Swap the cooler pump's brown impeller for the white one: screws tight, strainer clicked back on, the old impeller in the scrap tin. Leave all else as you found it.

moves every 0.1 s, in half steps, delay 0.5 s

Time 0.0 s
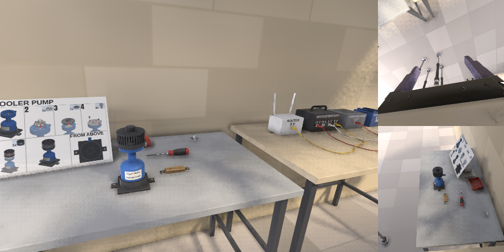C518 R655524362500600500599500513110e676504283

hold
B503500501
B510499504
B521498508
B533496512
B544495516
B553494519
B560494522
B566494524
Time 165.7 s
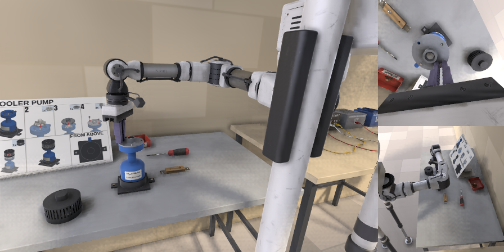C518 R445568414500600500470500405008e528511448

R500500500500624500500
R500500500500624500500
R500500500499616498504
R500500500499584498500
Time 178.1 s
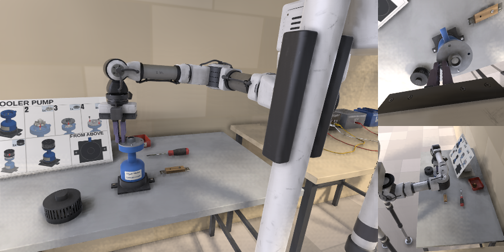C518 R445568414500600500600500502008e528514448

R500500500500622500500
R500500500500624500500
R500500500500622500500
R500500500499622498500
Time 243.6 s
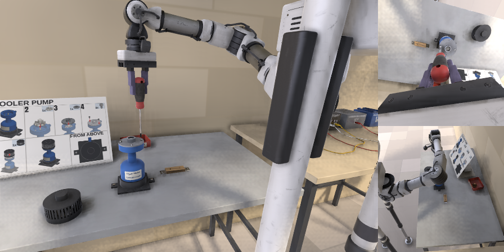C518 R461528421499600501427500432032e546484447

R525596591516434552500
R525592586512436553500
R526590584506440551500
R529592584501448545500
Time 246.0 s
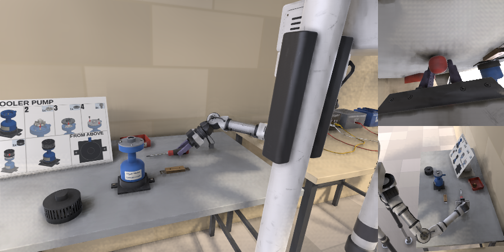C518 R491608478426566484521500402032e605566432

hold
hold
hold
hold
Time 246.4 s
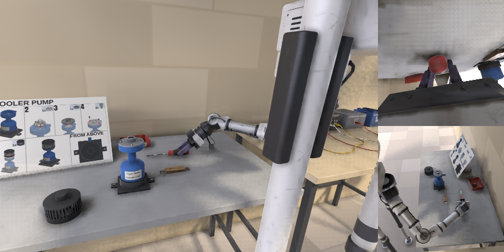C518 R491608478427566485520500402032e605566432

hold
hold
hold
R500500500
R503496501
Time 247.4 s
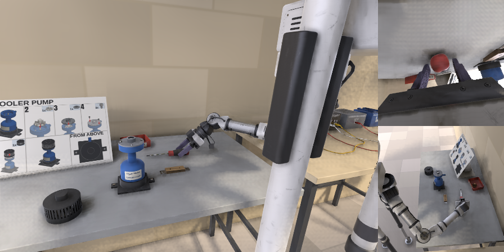C518 R491608478427567485520500402056e605565432

R436426418502498490500
R427430409503500485497
R427430409504500482500
R427430409505500479500
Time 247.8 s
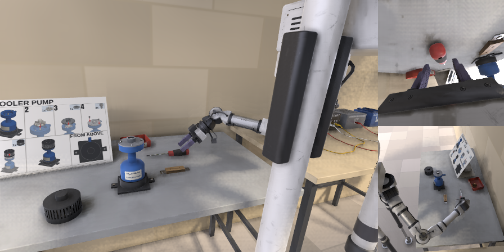C518 R493599478427567485520500402056e608562433

R427432409504500478500
R429432408505500475500e393414554
R429434408506500472500e375412546
R428446407506500469500
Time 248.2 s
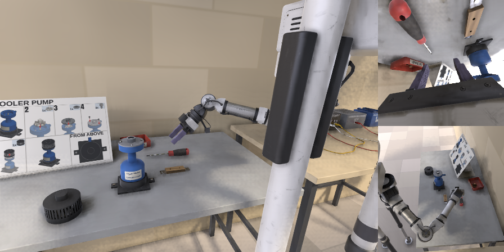C518 R482584463433572486521500402061e605552440

R425462404506500469500
R422482399506500469500
R418494396507500471500
R418504396507500471500
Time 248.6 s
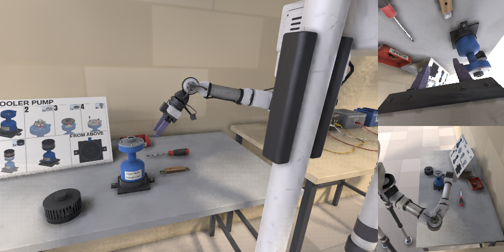C518 R467570445445583488520500402058e588535452

R419512398506500472500
R424534402505500475500
R428558407506498477500
R429572408505498479500
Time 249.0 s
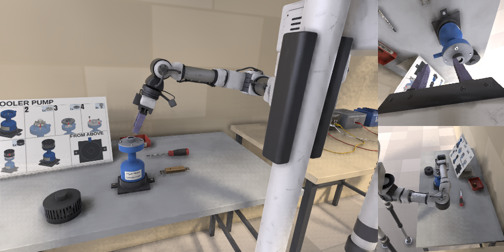C518 R452562426464593492520500402058e559518456

R428574411504500482500
R428574411503500485500
R431574417503500489500
R445572434502500495500
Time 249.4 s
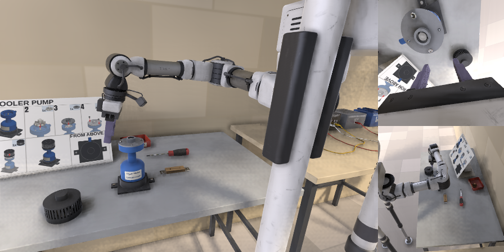C518 R435565405483598496520500402058e526511447

R461570455502500499500
R480562479
R494552492
R499530503
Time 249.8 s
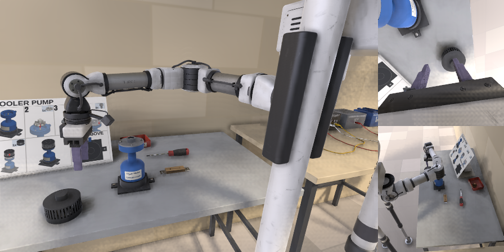C518 R421580387497600499521499402058e502516431

R501512502
hold
R500500500
hold
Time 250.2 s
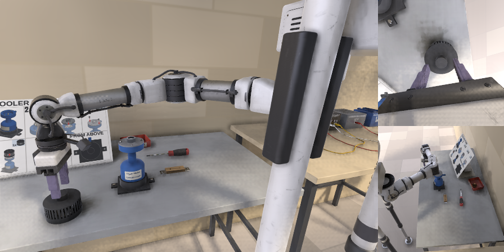C518 R412593377500600500521500402058e491523418

hold
R501502502499500498500
R501502502499500498460
R500502500500500500460
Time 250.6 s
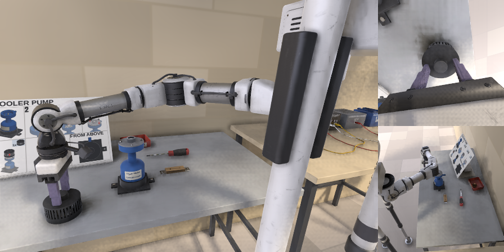C518 R412597377500600500521500402058e491525418

R500502500500500500460
hold
R500500500
R500500500500500500460
R500500500500500500469
hold
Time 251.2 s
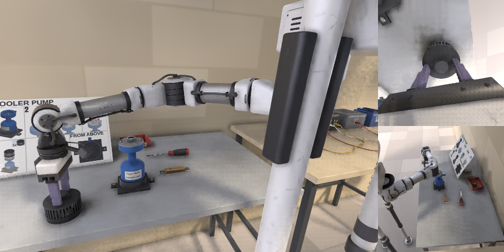C518 R412598377500600500521500402058e491525418

R500498500
R500490500
R503474501
R512448510
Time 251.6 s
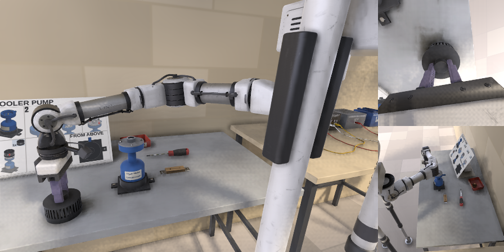C518 R412598377501600500521500402030e491525418

R522424520
R537406537
R548396549e547452554
R557392556
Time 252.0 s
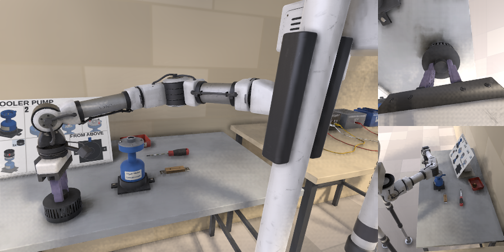C518 R412597377500600500521500402030e491525418

R559392557
R559394557
R561398560
R571418571
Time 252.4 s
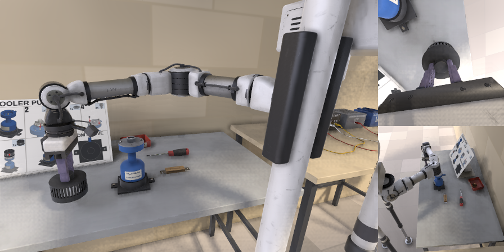C518 R418581382500600500521500402030e495517424

R581444581
R585472584
R580492578
R561506560
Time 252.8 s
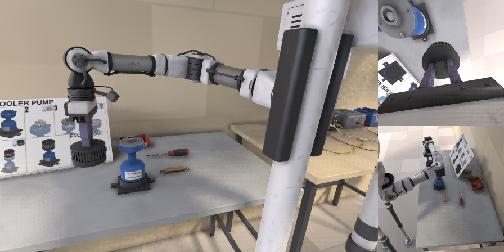C518 R429559394500600500521500402030e507507435

R542510541
R519508519
R508504507
hold
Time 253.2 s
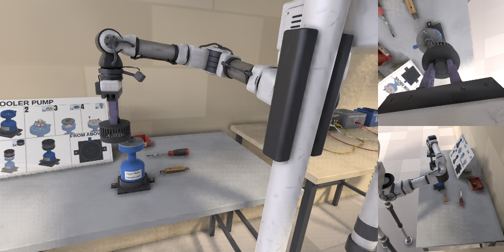C518 R446549409500600500521500402030e524501445

hold
hold
R498506501
R498514501
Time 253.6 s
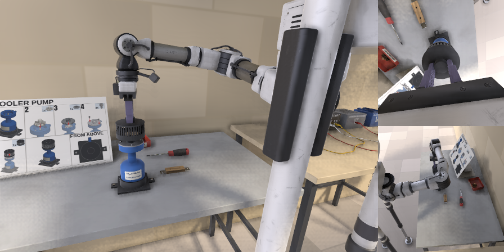C518 R453551416500600500521500402030e536502450

R498518501
R500518500
R499520498
R499522498e498516501
R500522500e498518501
R500520500
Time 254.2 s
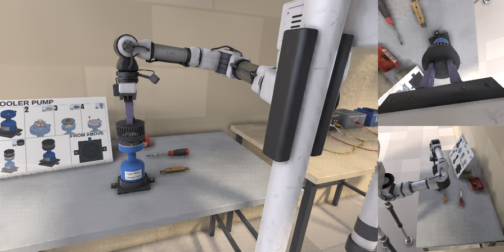C518 R453552416500600500521500402030e536502450

R500520500
R500520500
R500522500
hold
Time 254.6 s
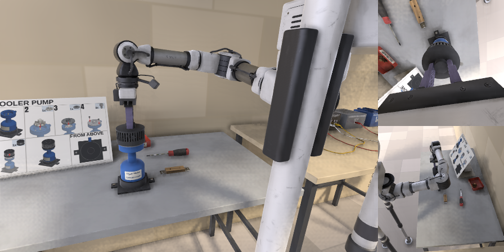C518 R453556416500600500521500402030e535504450

hold
R500508500
R500500500
R500498500
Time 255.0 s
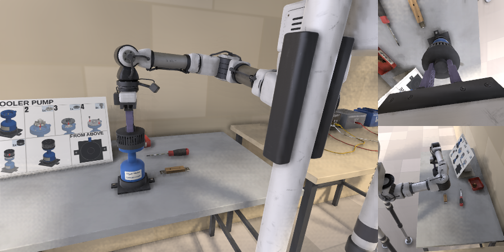C518 R453559416500600500521500402030e536506451

hold
hold
R500498500500500500530
hold
hold
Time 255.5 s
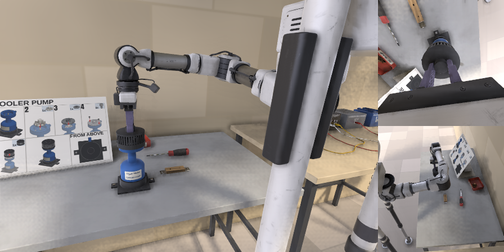C518 R453559416500600500521500402030e536506451

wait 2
R500500500
R500494500500500500509
R500482500
R500464500500500500519
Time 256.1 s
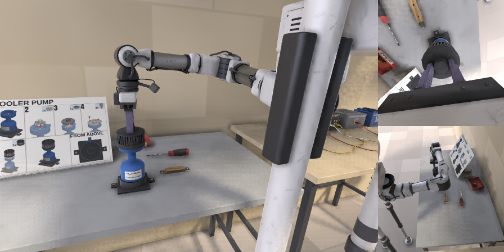C518 R453558416500600500521500402046e536506451

R500446500
R500436500500500500521
R500436500
R499448498499500498508
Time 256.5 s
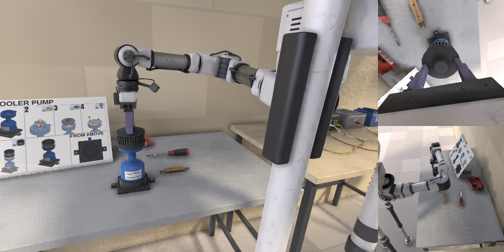C518 R453558416500600500521500402069e536506451

R499462498
R500478500
hold
hold
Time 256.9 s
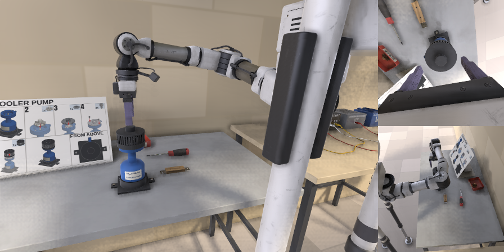C518 R453548416500600500521500402102e536501450

hold
hold
hold
hold
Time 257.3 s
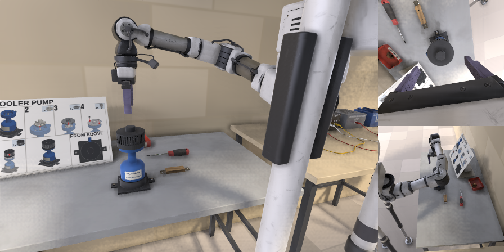C518 R453540416501600500521499402110e535497448

hold
hold
hold
hold
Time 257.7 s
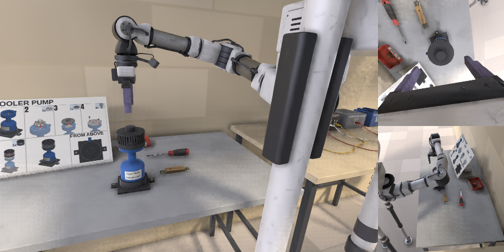C518 R453540416501600500521499402110e535497448

hold
hold
hold
hold
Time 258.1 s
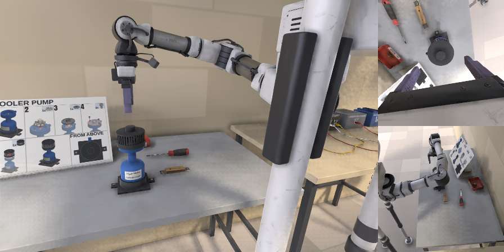C518 R453540416501600500521499402110e535497448

done
